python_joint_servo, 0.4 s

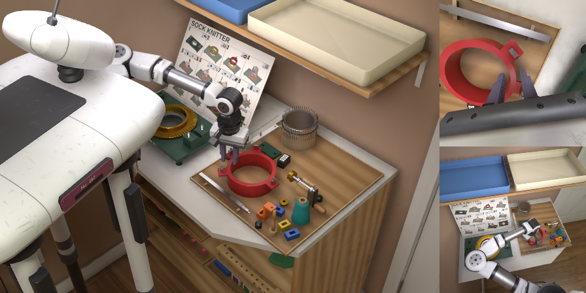R joints -44 103 91 130 80 81 81, 581 -135 78, 0 0 -100, -23 97 0, 28. Torso joints 570. Base. Camera -428 -785 1179, 62 42 -66, 55 -84 -2
arm.servo_j([-0.766, 1.801, 1.586, 2.268, 1.400, 1.413, 1.419])
arm.gripper.move(0.028)
torso.move(0.570)
base.move(0.000, 0.000, 0.000)

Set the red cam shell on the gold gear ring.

arm.servo_j([-0.750, 1.777, 1.644, 2.267, 1.451, 1.392, 1.417])
